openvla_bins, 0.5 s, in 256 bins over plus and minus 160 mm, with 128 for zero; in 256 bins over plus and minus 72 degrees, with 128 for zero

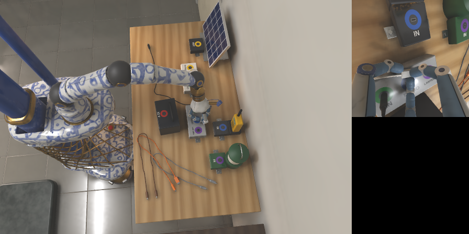R 133 18 1278, 19 71 68, -65 61 -45, 16, tips 0 -24 133, 6 4 131, -15 9 132. Base. Camera 2034, -2 -38 -93

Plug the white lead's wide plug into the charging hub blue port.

128 128 128 128 128 128 0 128 130 127 125 127 126 131 126 126 128 128 128
